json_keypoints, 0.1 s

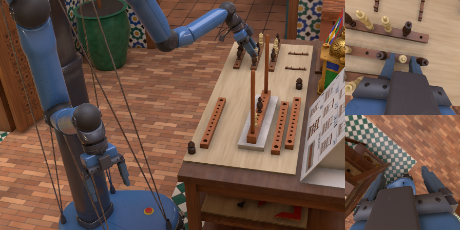R 416 -358 968, 27 -11 -96, -39 -92 0, 94. L 356 680 910, 50 16 -85, 30 -95 0, 38. Base. Camera 1208 -1061 1890, -51 66 -55, 82 56 -8
{"right": {"points": [384.1, -344.3, 1082.4, 438.9, -305.6, 967.7, 394.0, -410.4, 967.5]}, "left": {"points": [295.1, 661.4, 1011.5, 364.1, 652.5, 909.5, 346.9, 707.8, 909.5]}, "base": [0.0, 0.0, 0.000]}

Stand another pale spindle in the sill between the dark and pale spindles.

{"right": {"points": [384.1, -344.4, 1082.3, 439.0, -305.7, 967.7, 394.1, -410.5, 967.5]}, "left": {"points": [303.1, 663.1, 998.1, 372.1, 654.4, 896.2, 354.8, 709.7, 896.2]}, "base": [0.0, -0.1, 0.000]}
